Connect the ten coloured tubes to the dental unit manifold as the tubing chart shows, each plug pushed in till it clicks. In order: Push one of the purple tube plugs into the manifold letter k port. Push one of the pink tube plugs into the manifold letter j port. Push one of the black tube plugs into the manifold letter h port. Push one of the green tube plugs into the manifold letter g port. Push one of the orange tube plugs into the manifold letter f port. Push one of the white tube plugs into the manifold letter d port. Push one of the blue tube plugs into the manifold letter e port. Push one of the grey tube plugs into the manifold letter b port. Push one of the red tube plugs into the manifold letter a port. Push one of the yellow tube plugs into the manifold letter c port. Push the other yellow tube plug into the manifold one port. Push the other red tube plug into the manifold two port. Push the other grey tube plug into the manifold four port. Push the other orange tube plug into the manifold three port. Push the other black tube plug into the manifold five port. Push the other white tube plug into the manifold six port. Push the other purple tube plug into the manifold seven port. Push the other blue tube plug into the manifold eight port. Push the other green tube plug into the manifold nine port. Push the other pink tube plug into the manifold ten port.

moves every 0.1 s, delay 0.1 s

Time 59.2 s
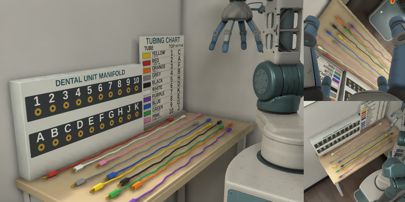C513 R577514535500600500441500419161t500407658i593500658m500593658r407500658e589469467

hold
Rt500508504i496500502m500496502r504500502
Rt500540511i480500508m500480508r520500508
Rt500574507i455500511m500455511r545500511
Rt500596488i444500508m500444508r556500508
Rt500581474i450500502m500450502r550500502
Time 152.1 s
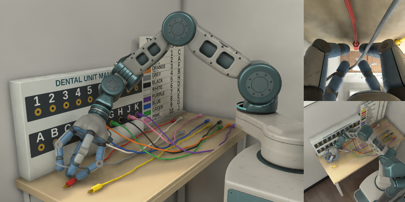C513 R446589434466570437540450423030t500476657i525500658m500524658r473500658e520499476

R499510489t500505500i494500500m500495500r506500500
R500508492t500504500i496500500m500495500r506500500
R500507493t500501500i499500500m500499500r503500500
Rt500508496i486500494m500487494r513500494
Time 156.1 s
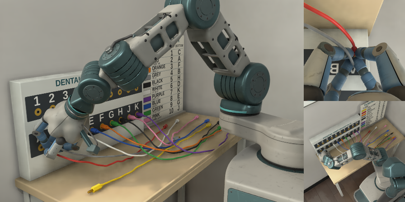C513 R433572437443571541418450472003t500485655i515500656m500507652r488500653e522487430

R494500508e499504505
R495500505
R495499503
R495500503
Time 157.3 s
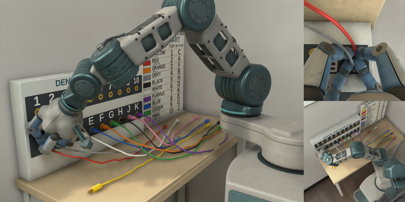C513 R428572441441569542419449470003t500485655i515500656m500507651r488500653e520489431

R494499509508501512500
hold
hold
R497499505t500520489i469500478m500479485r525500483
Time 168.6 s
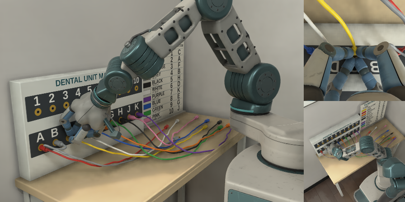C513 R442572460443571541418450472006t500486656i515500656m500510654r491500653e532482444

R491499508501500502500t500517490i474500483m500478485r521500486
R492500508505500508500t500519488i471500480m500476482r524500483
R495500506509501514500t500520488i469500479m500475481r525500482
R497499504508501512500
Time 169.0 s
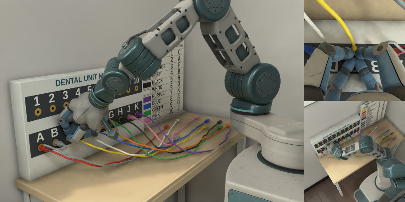C513 R441572461439566543421447469004t500486655i515500655m500509653r492500653e531484442

R496499505
hold
hold
R497499503t500518489i472500481m500477484r522500484
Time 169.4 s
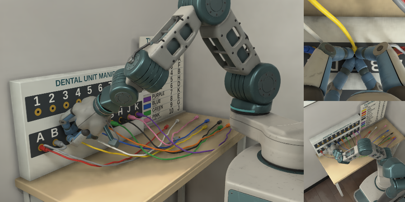C513 R441572461435560547424444467004t500486656i515500655m500509653r492500653e531485440

R498500501t500508494i485500490m500491493r509500493
R500500500t500495500i502500499m500508502r491500502
R501500500t500489502i510500502m500516504r483500504
R503500499t500489503i511500503
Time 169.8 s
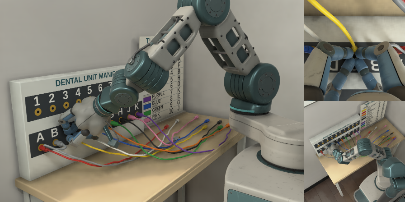C513 R441572461435559547425443467013t500481655i518500655m500513654r486500654e531485440

R504499498t500490503i511500503m500514504r487500504
R506496496500500500500t500496501m500512504r489500504
R509491493499500499500t500501500i501500500m500506503r494500503
R515483484498500497500t500507498i491500497m500493498r506500498
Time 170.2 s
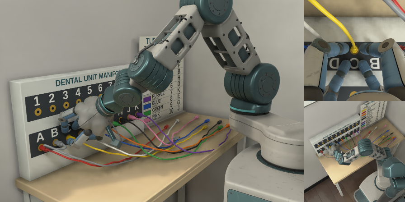C513 R444570459435560547425443467035t500473658i528500658m500527658r473500658e533483439

R515476476497500495500t500513494i480500491m500480491r519500491
R497480474495500493500t500501500i498500500m500498500r502500500
R477490479495500493500t500502500i497500499m500496499r504500499
R474501488496501494500t500495503i509500504m500509504r491500504
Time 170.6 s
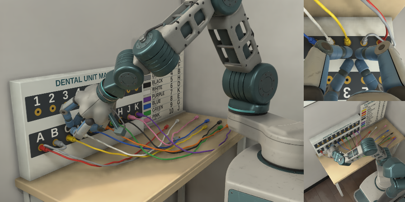C513 R443563449440567543420448471019t500479656i518500655m500517655r482500655e535480439

R485507494497500496500
R495505499
hold
R499500500500500500500
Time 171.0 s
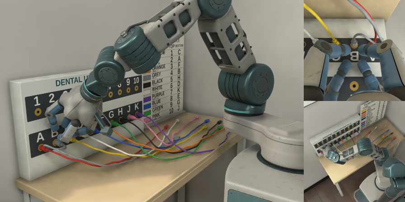C513 R439565448442571541418450472027t500477657i523500657m500523657r477500657e531481438

hold
R500500500
R499505501
R497512502
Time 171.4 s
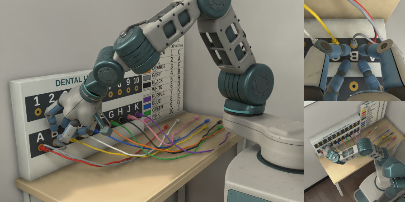C513 R439566448443571541418450472027t500477657i524500657m500523657r476500657e531482438

R495517504
R495516504e492511498
R497512503t500505500i496500500m500496500r504500500
R499509501500500500500
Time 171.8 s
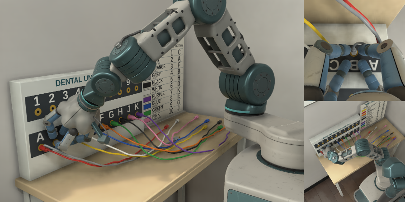C513 R437572449443571542418450472026t500478657i523500657m500523657r477500657e527485437

R499506500t500505500m500495500r504500500
R499504500t500504500i497500501m500495500r504500500
Rt500499500i497500501r504500500
R498501501t500499500i496500501r504500500
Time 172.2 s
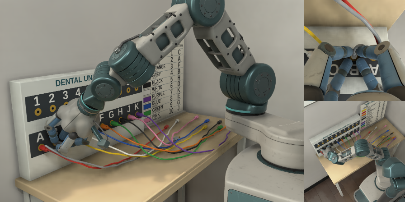C513 R437574449443571542418450472015t500483658i518500657m500517657r482500657e527486437

R497501502t500509496i489500494m500488494r512500494
R497500503t500517491i480500487m500479487r521500487
R497499504t500512495i488500493m500488493r511500494
R496499505
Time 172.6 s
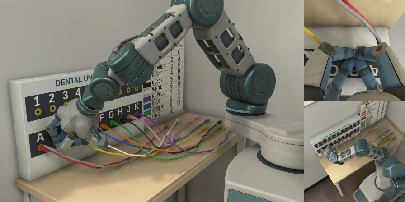C513 R436574450443571541418450472006t500485656i514500656m500510654r490500654e526486437

R495499506t500513494i485500491m500488493r511500493
R494499507t500514493i482500490m500486492r514500492
Rt500515492i481500489m500484491r515500491
R495500506m500485491r514500491
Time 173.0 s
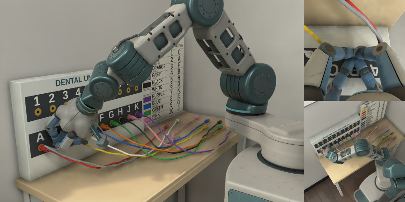C513 R436574450443571541418451472005t500485656i514500656m500509654r490500654e526486438

Rt500514493i482500490r513500492
Ri483500490m500486492
hold
Rt500513493m500487492r512500493
R497500503t500508496i489500494m500494496r506500496
R499500501t500498499i502500499m500506501r494500501
R500500500t500491501i510500502m500515504r486500504
R501500499t500490501i511500502m500515504r486500504
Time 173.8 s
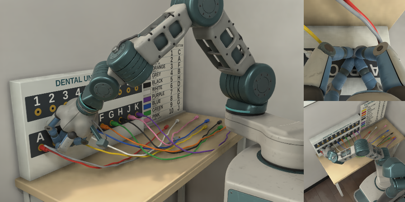C513 R436574450443571541418450472015t500481656i517500655m500515655r485500655e526486438

R503500498t500491501i511500502m500511502
R505499496t500497501i510500502
R508494494i509500502
R513488495t500501500i509500502
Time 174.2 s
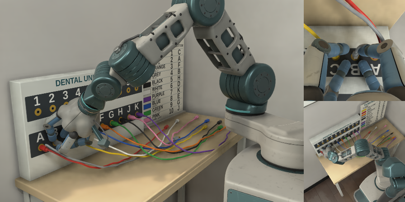C513 R439572449443571542418450472033t500474658i525500657m500526657r475500658e528485437

R526480501500501500500i508500502
R540474511500503500500i506500502
R551475523500508500500i504500502
R554480533500512500500i497500500
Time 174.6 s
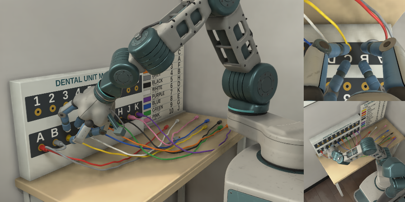C513 R453563453444570544417449476032t500475658i531500659m500526657r475500658e541477442

R553486538500516499500i495500499
R553489541500520499500i495500499
R552492543500521499500
R551495545500521499500
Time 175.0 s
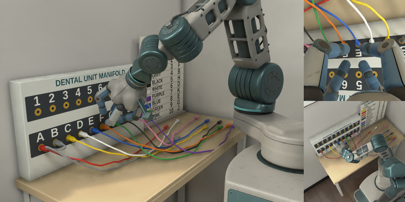C513 R476558469457571556414450498032t500474658i527500658m500526657r475500658e554472449

R550497547501521499500
R550498547501522500500e521499511
R550501547500522500500e521500510
R550502548500521499500
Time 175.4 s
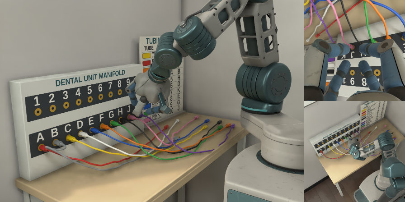C513 R500558491478571567418450527032t500474658i526500658m500526657r475500658e564471454

R548504548500521499500
R546506548500521500500
R547508548500520500500
R547510548500520499500
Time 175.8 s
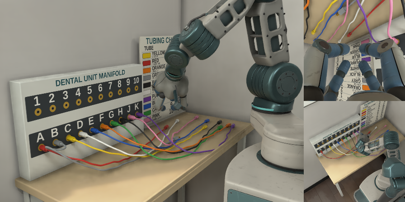C513 R518560509496571570427450547032t500474658i526500658m500526657r475500658e570471459

R545513548501520499500
R544516547501520500500
R543520547500520500500
R541524545500520500500
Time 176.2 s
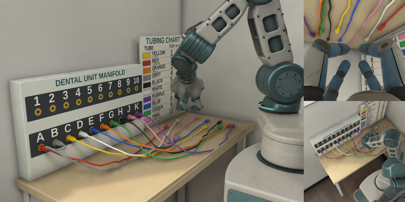C513 R538567529518571568444450566032t500474658i526500658m500526657r475500658e568473465

R535531540500519500500
R528535532501517500500e478522525
R516531519501512500500e479521519
R507522508500507500500
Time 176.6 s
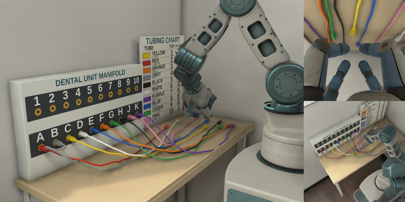C513 R551580542534570562462450578032t500474658i526500658m500526657r475500658e559481475

R499511502
R499504500
hold
hold
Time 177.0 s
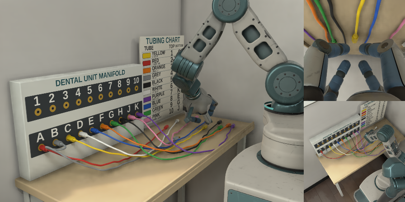C513 R551583543536571561463450579032t500474658i526500658m500526657r475500658e556483476

hold
hold
R501508504500504501500
R502516507500507501500
R502518507
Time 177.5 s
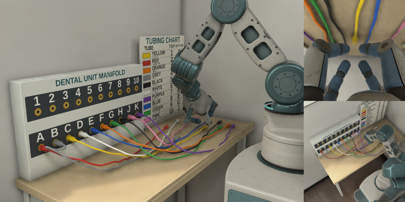C513 R551586544538571559468450580032t500474658i526500658m500526657r475500658e554485479

R502514505t500505500i494500500m500496500r505500500
R502509502
R501506501t500505500i494500500m500496500r505500500
R501504501t500504500i495500500m500496500r505500500
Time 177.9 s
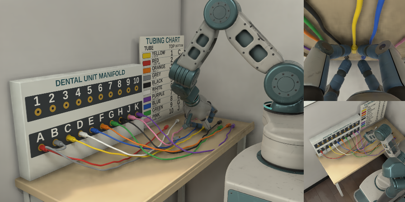C513 R552591546539571559469450581024t500479658i521500658m500522657r479500658e551488481

R501503500m500496500r503500500
Rt500505498i492500497m500494498r507500497
R500502500t500513493i480500489m500482491r519500490
Rt500517491i474500485m500477487r524500486
